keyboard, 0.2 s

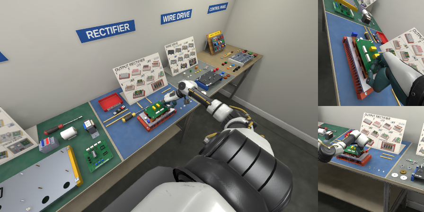R 61 619 535, -9 100 1, -99 -9 11, 0, tips 18 36 105, 18 57 108, 7 45 63, -10 42 56, -22 42 51. Base. Head -39 48. Camera 698, 0 75 67, 100 0 0

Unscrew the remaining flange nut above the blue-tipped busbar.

> x1 thumb 0 -1 1 index 0 2 2
